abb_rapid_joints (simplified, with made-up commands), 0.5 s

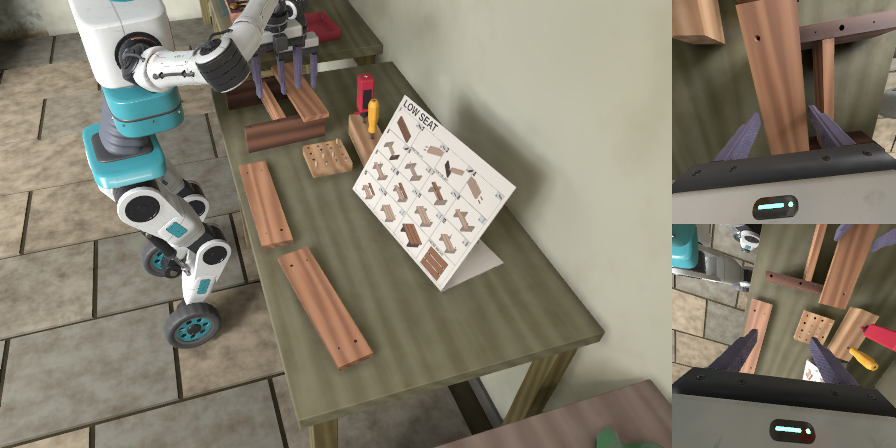R joints 136 62 -114 118 -64 96 -37, 361 -280 267, 0 1 -100, 100 0 0, 97. L joints 108 -8 -123 62 -56 71 -37, 510 -48 111, 0 1 -100, -100 8 0, 90. Torso joints 332. Base. Camera -66 -1475 998, 32 64 -70, 90 -44 0
T_ROB_R: MoveAbsJ [135.6,62.4,-113.6,118.1,-63.9,96.1,-37.2], v10, fine, tool0;
T_ROB_R: g_MoveTo 96.6;
T_ROB_L: MoveAbsJ [108.2,-7.9,-123.1,61.6,-55.8,70.6,-36.6], v10, fine, tool0;
T_ROB_L: g_MoveTo 89.6;
Set_torso [332.0];
Set_base [0.0,0.0,0.0];

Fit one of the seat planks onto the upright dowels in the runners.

T_ROB_L: MoveAbsJ [109.6,-6.6,-122.4,62.8,-55.5,71.4,-36.7], v30, fine, tool0;
Set_base [0.1,0.1,0.0];
